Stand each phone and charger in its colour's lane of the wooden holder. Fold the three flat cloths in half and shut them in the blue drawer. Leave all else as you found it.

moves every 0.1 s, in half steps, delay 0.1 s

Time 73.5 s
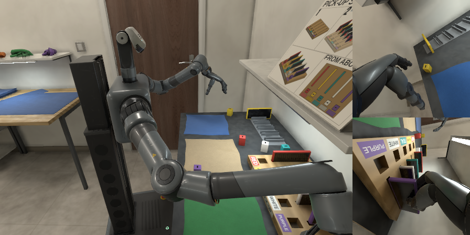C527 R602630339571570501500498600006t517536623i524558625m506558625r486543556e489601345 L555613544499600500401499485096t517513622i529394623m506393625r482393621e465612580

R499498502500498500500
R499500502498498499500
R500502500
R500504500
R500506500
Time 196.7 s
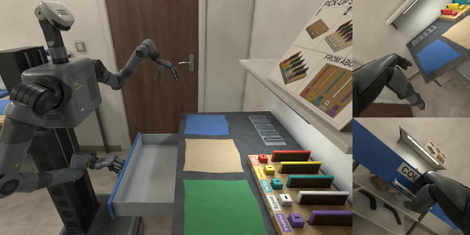C527 R418676443564577497576436496022t516527623i525567624m506565624r486567621e346618367 L477588546499600501400499504096t517513622i529394623m506393625r482393621e389596573

hold
hold
Rm500503501
Rm500504501
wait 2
R487490499t500495500i500504500m500509501r500505500 L506502494t500497501i500503501m500504500r500504500
R475480499t500489500i501510500m500516501r499510500 L510506487t500491502i499509501m500509500r501510500
R468474500499500502500t500484500i501515500m500517500r499515500 L515508481t500489501i499511501m500512500r501512500
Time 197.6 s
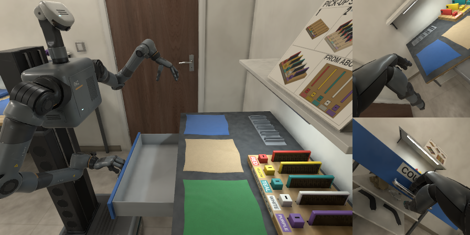C527 R417675443564576497576435496025t517526623i525568624m506569624r486568621e345617367 L478588546499600501400499504096t517512622i529394624m506394625r482394621e389596573

R471466502t500487500i501513500m500511499r499513500 L519512474t500489501i499512500m500512500r501512500
R483452502498500499500m500504499 L525516468t500489500i499511500m500512500r501512500
R496440500 L531520462t500488500i499511500m500512500r501511500
R503426499m500499500 L538522455t500492500i500504500m500502500r500505500
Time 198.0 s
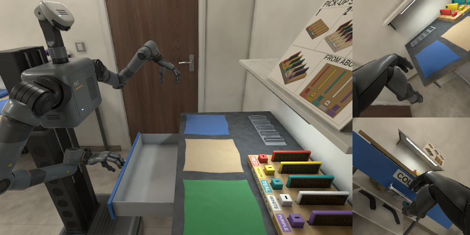C527 R412668443564577497577436496056t517511623i527583624m506584624r484583621e341614365 L482591541499600501400499504074t517499624i528409625m506408625r483409621e393595573

R511418497 L541524450499500497500t500500499i500501500m500501500
R533426496500500504500 L542524448t500498500i500502500m500502500r500502500
R553440492499500509500 L542526448t500490500i499507500m500505500r500502500
R574458487500500512500 L544526447t500497500i500502500m500502500
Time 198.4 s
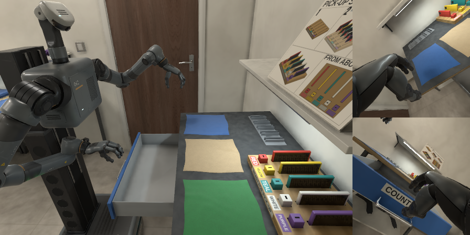C527 R416650442562578496578438496057t517510623i527583624m506583624r484584621e339610361 L491597529500600501400500504061t517492623i527415625m506414625r484415621e403593572

R585474485502500513500 L545526445t500494500i500503500m500502500
R590482485503500515500 L544526444t500504500i500498500m500500499
R588482484501500514500 L541526445499500497500t500503500m500501500
R590482485501500514500e537534524 L540526447
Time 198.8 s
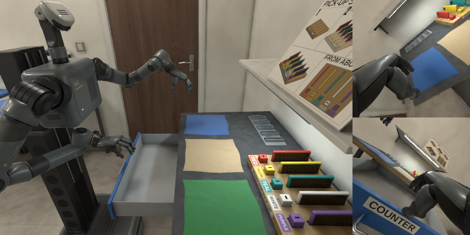C527 R432646439554584497584446496057t517510623i527583624m506583624r484584621e342613363 L500602519500600501400500504053t517487624i527418625m506417624r484416621e411593569

R590482485501500514500e548538525 L540526447m500500501
R590482485501500514500e556540528 L539528444
R587484481501500514500e563538527 L537528443
R586484478501500514500e569534524 L536528442
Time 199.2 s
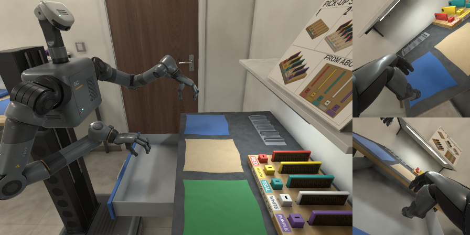C527 R453642436543590498590457496057t517510623i527583624m506583624r484584621e355623370 L510608506501600500400501504057t517490624i527417625m506417625r484416621e423596560

R585484477501502514500e576526521 L533528443
R585486473501502514500 L531528442
R586488471501500514500 L530528441
R586488467501500514500 L528530440
